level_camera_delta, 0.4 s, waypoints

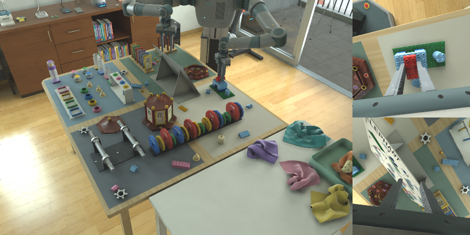R -65 942 1867, 1 100 0, -98 1 22, 48. L 316 1145 1831, 0 100 0, 46 0 -89, 31. Base. Camera 2024, 0 64 77, 100 0 0

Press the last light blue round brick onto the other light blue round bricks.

R398527513500572501500 L500500500500500500470 B500500500
